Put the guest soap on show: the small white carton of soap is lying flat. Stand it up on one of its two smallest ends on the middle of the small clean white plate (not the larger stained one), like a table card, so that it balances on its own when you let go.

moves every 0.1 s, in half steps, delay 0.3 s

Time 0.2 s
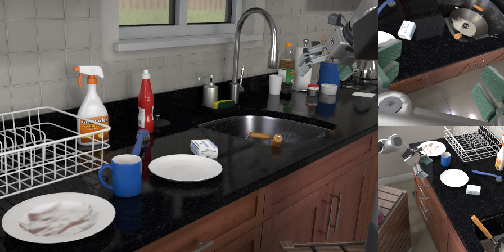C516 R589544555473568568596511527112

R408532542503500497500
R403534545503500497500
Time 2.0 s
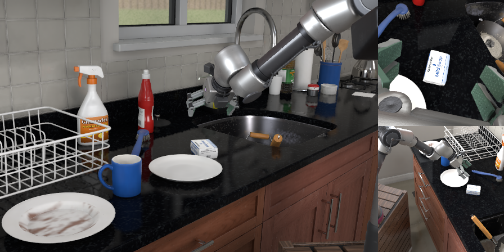C516 R517583594480567572597500526112

hold
hold
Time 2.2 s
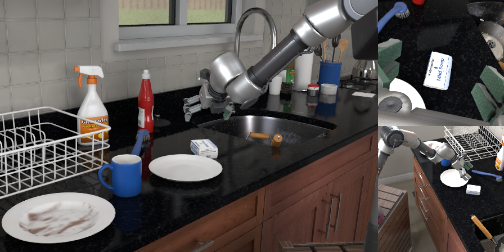C516 R515586596481566572597499526112

hold
hold
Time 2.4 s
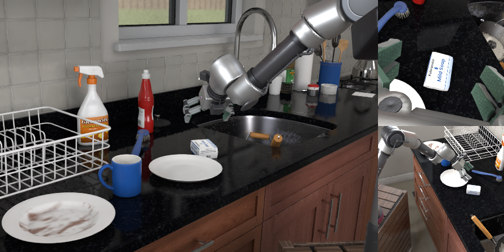C516 R515587596480566573596500526112

hold
R504494499
R503492497
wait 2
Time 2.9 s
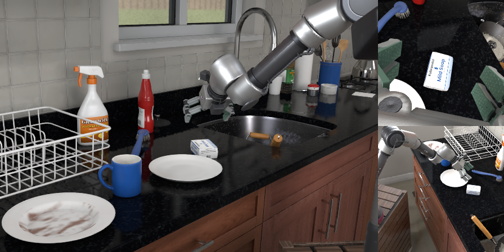C516 R515587596480566573596500526112

hold
R504510505498500501494
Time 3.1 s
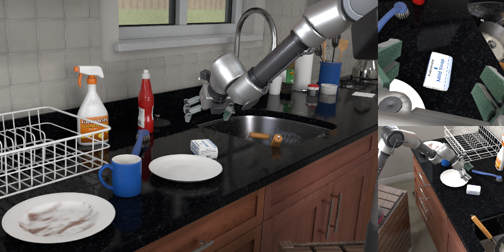C516 R515586596480566573596500526112

R508528512
R509554522498498501500
R511570528497498499500
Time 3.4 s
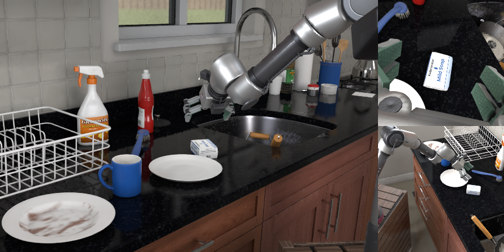C516 R515586596480566573596500526112

R507574529496498499500
R504566526
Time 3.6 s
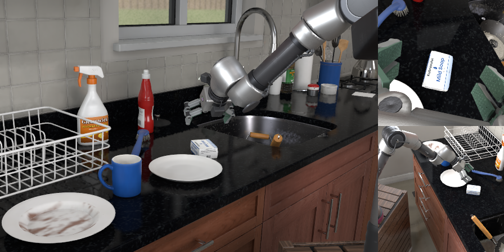C516 R516590598480567572596500526111

R502548518498498501500
R502532512
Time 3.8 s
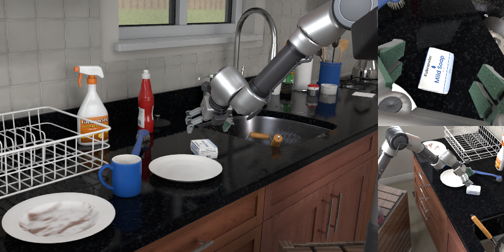C516 R517598601480568571596500527106

R501512504
hold
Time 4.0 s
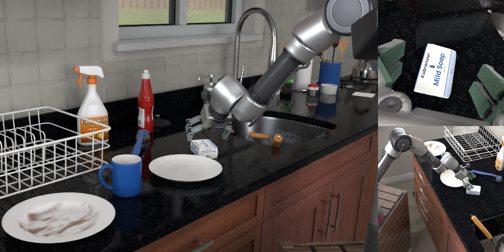C516 R517605604480568570596500527106

hold
R502496499
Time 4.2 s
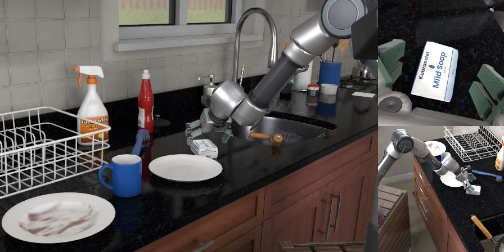C516 R517608605479568570596500528106

hold
R501504502
R497518505500498500500
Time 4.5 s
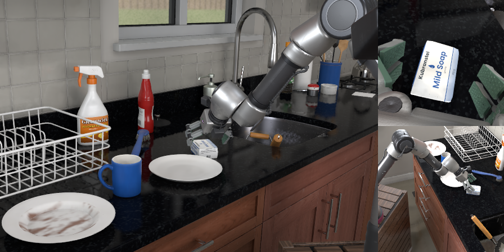C516 R517608605479568570596500528106

R497530509500498500480
R497530509
R498522507497500499500
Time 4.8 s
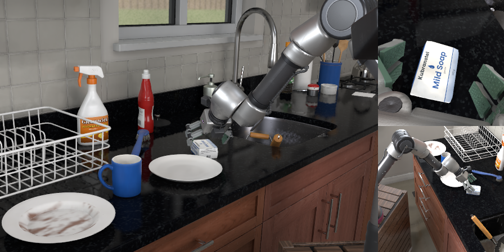C516 R516609605479568570596500528106

hold
R500498500500500500500
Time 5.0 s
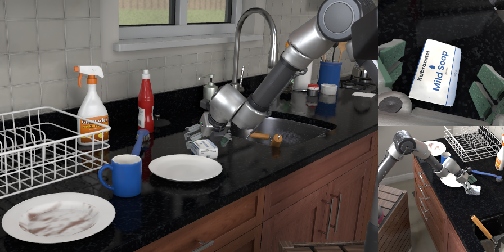C516 R516612606479569570596500529106

hold
R501496497500500500478
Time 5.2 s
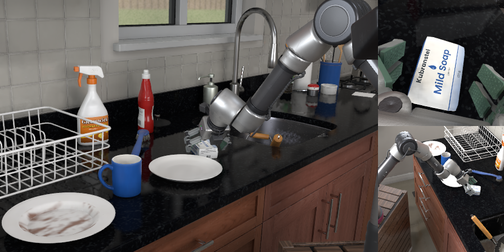C516 R516615607479569569596500529101

hold
hold
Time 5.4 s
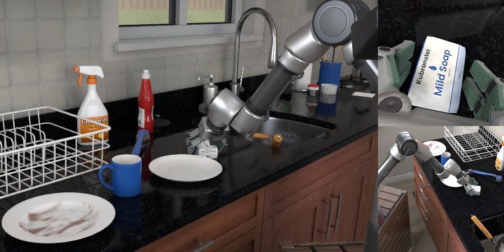C516 R515615608479569569596500529086

hold
hold
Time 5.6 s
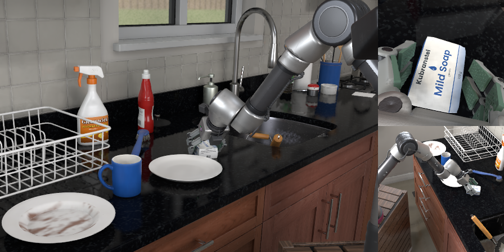C516 R515615608479569569596500529075

R502496499500500500497
hold
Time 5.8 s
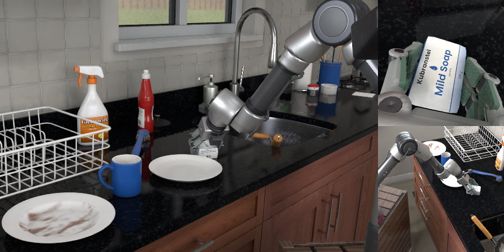C516 R515615608479569569596500529066

hold
R501480497501500502500
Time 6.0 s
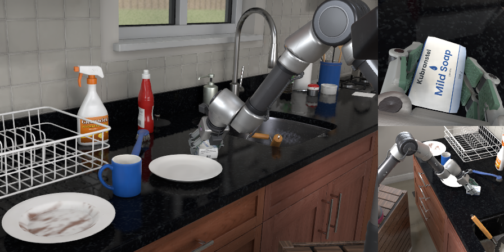C516 R515615608479569569596500529066

R501462496498502507500
R499448492492508515500
R498446488485514526500
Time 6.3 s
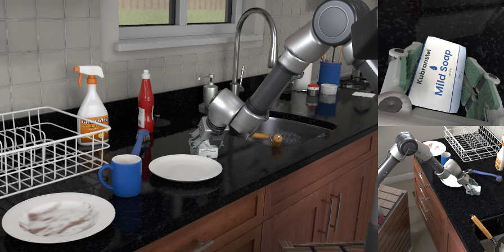C516 R515615608479569569596500529066

R497448484480516529500
R496452482481518531500
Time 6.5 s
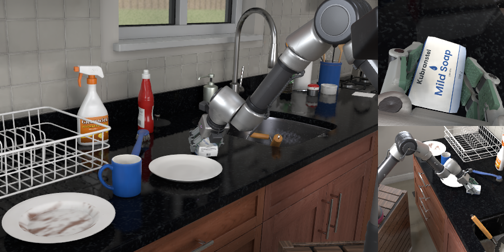C516 R515612607478569569596502529066

R495458478478518530500
R495462477478520530500
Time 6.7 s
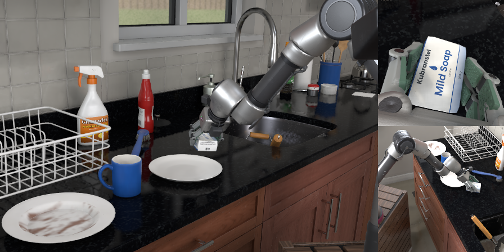C516 R515607607476571566597511524066

R494462475477520528500
R495466472477520526500
